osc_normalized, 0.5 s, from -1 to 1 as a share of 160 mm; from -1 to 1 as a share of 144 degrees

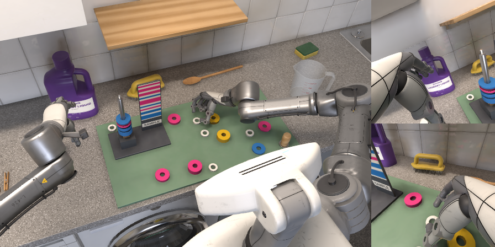R 690 -198 43, -7 57 -82, 99 11 0, 23, tips 15 24 122, 17 78 123, 7 47 81, -11 43 72. L 652 235 246, 32 -28 -91, -94 5 -34, 104, tips 9 10 133, 25 -112 135, 6 -113 135, -11 -113 131. Camera -78 221 1054, 57 -28 -77, -41 -91 3

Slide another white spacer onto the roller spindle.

[0.000, 0.004, -0.008, 0.000, 0.000, 0.000, 0.57, 0.000, 0.000, 0.000, 0.000, 0.000, 0.000, 0.000, 0.000, 0.000, 0.000, 0.000, 0.000, 0.000, 0.001, 0.000, 0.000, 0.000, 0.000, -1.00, 0.000, 0.000, 0.000, 0.000, 0.000, 0.000, 0.000, 0.000, 0.000, 0.000, 0.000, 0.000]
